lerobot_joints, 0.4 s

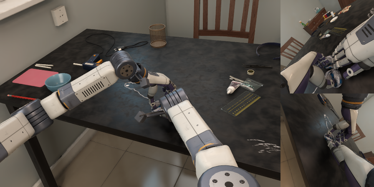R joints 87 -5 -94 56 72 -47 12, 662 174 736, 16 -6 -99, 60 80 5, 30, tips 55 104 75, 27 143 96, 5 154 102, -18 145 97, -39 122 87. L joints 63 41 -46 77 57 -67 9, 714 284 771, 8 -2 -100, -96 26 -9, 58, tips 15 -11 125, 21 -85 126, 4 -83 125, -13 -79 121, -27 -80 109. Torso joints 472. Base. Camera 148 -318 1371, 51 65 -56, 74 -67 -11
{"right_j1.pos": 86.6, "right_j2.pos": -5.0, "right_j3.pos": -93.6, "right_j4.pos": 55.5, "right_j5.pos": 72.1, "right_j6.pos": -47.3, "right_j7.pos": 12.2, "right_grip.pos": 31, "right_thumb_x.pos": 55.3, "right_thumb_y.pos": 103.9, "right_thumb_z.pos": 74.7, "right_index_x.pos": 26.6, "right_index_y.pos": 143.4, "right_index_z.pos": 96.1, "right_middle_x.pos": 4.7, "right_middle_y.pos": 153.7, "right_middle_z.pos": 101.9, "right_ring_x.pos": -17.8, "right_ring_y.pos": 144.5, "right_ring_z.pos": 97.4, "right_little_x.pos": -39.3, "right_little_y.pos": 121.8, "right_little_z.pos": 86.9, "left_j1.pos": 63.1, "left_j2.pos": 41.0, "left_j3.pos": -46.4, "left_j4.pos": 76.9, "left_j5.pos": 57.3, "left_j6.pos": -66.6, "left_j7.pos": 8.8, "left_grip.pos": 61, "left_thumb_x.pos": 15.0, "left_thumb_y.pos": -10.8, "left_thumb_z.pos": 124.6, "left_index_x.pos": 20.9, "left_index_y.pos": -85.0, "left_index_z.pos": 125.6, "left_middle_x.pos": 4.3, "left_middle_y.pos": -82.7, "left_middle_z.pos": 125.2, "left_ring_x.pos": -12.6, "left_ring_y.pos": -78.6, "left_ring_z.pos": 121.5, "left_little_x.pos": -27.2, "left_little_y.pos": -80.5, "left_little_z.pos": 109.3, "t1.pos": 472.1, "forward.pos": 0.0, "left.pos": 0.0, "turn_left.pos": 0.0}

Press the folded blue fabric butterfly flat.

{"right_j1.pos": 86.8, "right_j2.pos": -5.1, "right_j3.pos": -93.4, "right_j4.pos": 55.4, "right_j5.pos": 72.4, "right_j6.pos": -47.7, "right_j7.pos": 12.0, "right_grip.pos": 30, "right_thumb_x.pos": 55.4, "right_thumb_y.pos": 104.3, "right_thumb_z.pos": 75.0, "right_index_x.pos": 26.6, "right_index_y.pos": 142.2, "right_index_z.pos": 98.2, "right_middle_x.pos": 4.3, "right_middle_y.pos": 152.6, "right_middle_z.pos": 102.2, "right_ring_x.pos": -17.8, "right_ring_y.pos": 144.5, "right_ring_z.pos": 97.3, "right_little_x.pos": -40.3, "right_little_y.pos": 123.8, "right_little_z.pos": 83.9, "left_j1.pos": 63.2, "left_j2.pos": 41.0, "left_j3.pos": -46.4, "left_j4.pos": 76.9, "left_j5.pos": 57.3, "left_j6.pos": -66.7, "left_j7.pos": 8.8, "left_grip.pos": 61, "left_thumb_x.pos": 15.0, "left_thumb_y.pos": -10.6, "left_thumb_z.pos": 124.6, "left_index_x.pos": 20.9, "left_index_y.pos": -84.5, "left_index_z.pos": 125.6, "left_middle_x.pos": 4.3, "left_middle_y.pos": -83.2, "left_middle_z.pos": 125.1, "left_ring_x.pos": -12.6, "left_ring_y.pos": -79.5, "left_ring_z.pos": 121.4, "left_little_x.pos": -27.2, "left_little_y.pos": -80.7, "left_little_z.pos": 109.3, "t1.pos": 472.1, "forward.pos": 0.1, "left.pos": -0.1, "turn_left.pos": 0.0}
